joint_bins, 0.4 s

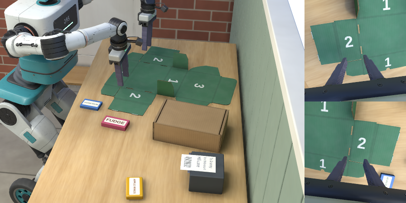R joints 113 29 -104 104 -69 75 -110, 429 -64 853, 1 14 -99, 1 -99 -14, 54. L joints 102 61 -91 111 -77 90 -128, 423 252 854, 1 -14 -99, 2 -99 14, 54. Torso joints 212. Base. Camera 1068 -1587 1869, -26 78 -57, 95 32 1

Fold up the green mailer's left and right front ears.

124 139 115 172 106 116 158 107 115 156 122 170 108 119 140 108 129 128 128 128
